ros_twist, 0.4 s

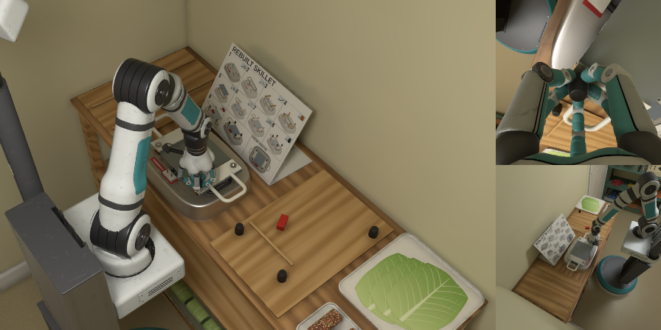R 414 182 118, 0 0 -100, 93 -36 0, 23, tips 0 -20 146, 19 -6 146, 12 16 146, -12 16 146, -19 -7 146. Base. Camera -269 -794 1556, 44 49 -75, 77 -64 4

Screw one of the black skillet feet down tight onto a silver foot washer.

twist: {linear: {x: -0.002, y: 0.000, z: 0.000}, angular: {x: 0.00, y: 0.01, z: -1.95}}
gripper: {position: 0.009}
thumb: {thumb_x: 0.000, thumb_y: 0.000, thumb_z: 0.000}
index: {index_x: 0.000, index_y: 0.000, index_z: 0.000}
middle: {middle_x: 0.000, middle_y: 0.000, middle_z: 0.000}
ring: {ring_x: 0.000, ring_y: 0.000, ring_z: 0.000}
little: {little_x: 0.000, little_y: 0.000, little_z: 0.000}
cmd_vel: {linear: {x: 0.000, y: 0.000}, angular: {z: 0.000}}
